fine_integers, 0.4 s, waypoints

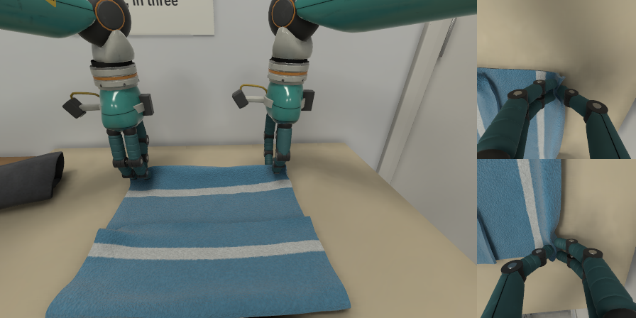R 575 -93 843, 4 3 -100, 100 -2 4, 1, tips 0 -13 146, 12 5 147, -12 6 147. L 567 153 839, 3 -1 -100, 100 2 3, 0, tips 0 9 146, 12 -7 147, -12 -8 147. Base. Head -3 29. Camera 200 -5 1055, 88 -4 -48, -5 -100 0
57518,-9321,84265,22404,21903,754,109,0,-1288,14562,1152,467,14738,-1151,593,14682,56689,15319,83915,21757,22268,250,0,0,930,14628,1151,-685,14681,-1152,-801,14710,0,0,0,-506,4986

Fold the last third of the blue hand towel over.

52457,-9519,89968,20846,21282,3316,0,0,-5,14016,1151,-615,14230,-1151,-404,14229,50852,15078,89271,20543,20867,2178,0,0,-508,13975,1152,364,14244,-1152,327,14248,-15,15,0,-496,4984
